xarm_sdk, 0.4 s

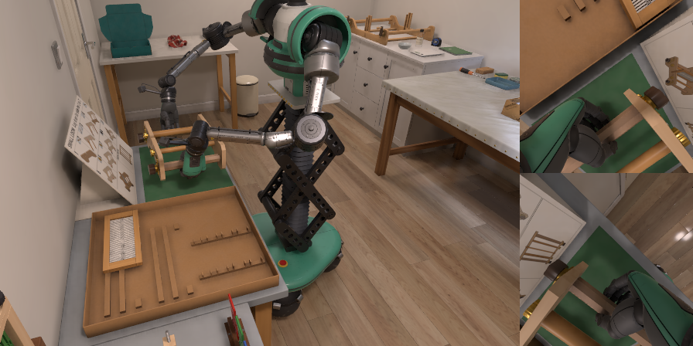R 497 -116 90, 0 92 -40, 16 -40 -90, 18, tips 16 32 124, 21 65 125, 4 64 125, -12 65 121, -27 63 109. L 476 137 90, 13 -90 -41, -8 -42 90, 18, tips 16 -30 124, 22 -64 125, 4 -64 125, -13 -64 121, -27 -62 109. Base. Camera 565 1252 750, -27 -80 -54, -95 32 0
right.set_servo_cartesian([496.9, -115.5, 89.7, -114.0, -8.6, 3.8])
right.set_gripper_position(158)
right.move_thumb(16.5, 31.6, 124.0)
right.move_index(21.0, 65.1, 125.5)
right.move_middle(4.0, 63.9, 125.5)
right.move_ring(-12.4, 64.7, 121.2)
right.move_little(-27.0, 62.7, 108.9)
left.set_servo_cartesian([475.8, 136.5, 90.3, 114.4, -7.3, 5.0])
left.set_gripper_position(163)
left.move_thumb(16.4, -30.2, 123.8)
left.move_index(21.6, -63.7, 125.5)
left.move_middle(4.4, -63.5, 124.7)
left.move_ring(-12.6, -64.4, 120.9)
left.move_little(-26.8, -61.7, 109.3)
base.move(0.0, 0.0, 0.0)

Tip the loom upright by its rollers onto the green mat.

right.set_servo_cartesian([501.5, -127.5, 56.9, -119.8, 0.4, 3.0])
right.set_gripper_position(24)
right.move_thumb(18.1, 62.9, 110.3)
right.move_index(20.2, 44.2, 117.4)
right.move_middle(4.8, 54.0, 121.4)
right.move_ring(-12.4, 61.3, 120.0)
right.move_little(-26.6, 60.8, 108.4)
left.set_servo_cartesian([483.5, 132.0, 56.0, 119.2, 1.3, 5.0])
left.set_gripper_position(31)
left.move_thumb(18.0, -61.3, 110.3)
left.move_index(20.2, -43.5, 117.5)
left.move_middle(4.6, -55.3, 121.1)
left.move_ring(-12.2, -61.0, 119.8)
left.move_little(-27.2, -59.3, 108.6)
